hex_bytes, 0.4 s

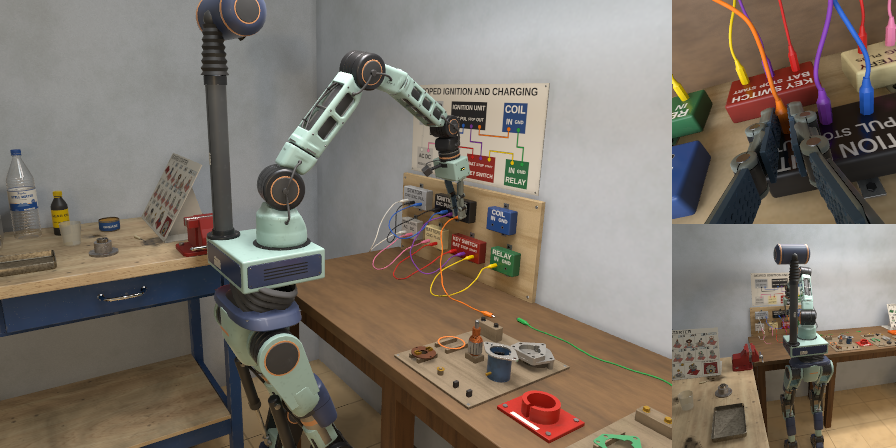R 389 373 1605, 24 96 14, -51 0 86, 11. Base. Camera 599, 0 25 97, 100 0 0

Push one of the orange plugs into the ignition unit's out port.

8087FC7F7800800800D88800800800
